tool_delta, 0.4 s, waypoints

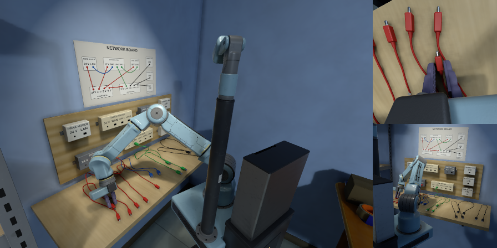R -294 625 590, 32 90 -28, -67 0 -74, 16. Base. Camera 1496, 2 36 93, 100 -6 0

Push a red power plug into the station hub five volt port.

R500500500500500500484 B500500500
